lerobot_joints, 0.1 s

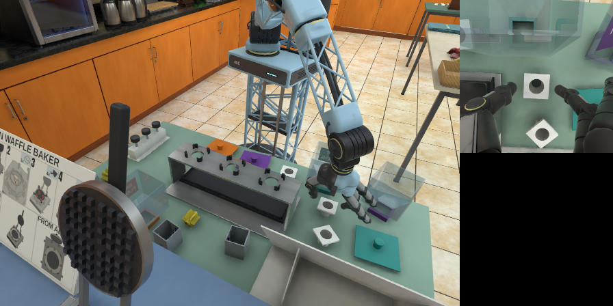R joints -42 60 21 82 -12 52 -43, 441 615 70, -24 -7 -97, -28 96 0, 74, tips 0 -50 176, 30 125 157, 0 47 178, -30 119 162. Torso joints 515. Camera 1123 800 732, -58 -54 -61, -69 72 2
{"j1.pos": -41.8, "j2.pos": 60.0, "j3.pos": 20.9, "j4.pos": 82.0, "j5.pos": -11.9, "j6.pos": 52.0, "j7.pos": -43.3, "grip.pos": 49, "thumb_x.pos": 0.0, "thumb_y.pos": -50.4, "thumb_z.pos": 175.8, "index_x.pos": 30.3, "index_y.pos": 124.8, "index_z.pos": 156.7, "middle_x.pos": 0.0, "middle_y.pos": 47.0, "middle_z.pos": 177.9, "ring_x.pos": -30.3, "ring_y.pos": 118.6, "ring_z.pos": 162.2, "t1.pos": 515.2}

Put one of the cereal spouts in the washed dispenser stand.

{"j1.pos": -42.0, "j2.pos": 61.4, "j3.pos": 20.6, "j4.pos": 81.6, "j5.pos": -12.2, "j6.pos": 51.0, "j7.pos": -43.3, "grip.pos": 46, "thumb_x.pos": 0.0, "thumb_y.pos": -48.4, "thumb_z.pos": 175.8, "index_x.pos": 30.3, "index_y.pos": 124.6, "index_z.pos": 156.4, "middle_x.pos": 0.0, "middle_y.pos": 45.0, "middle_z.pos": 177.9, "ring_x.pos": -30.3, "ring_y.pos": 124.2, "ring_z.pos": 156.6, "t1.pos": 515.3}
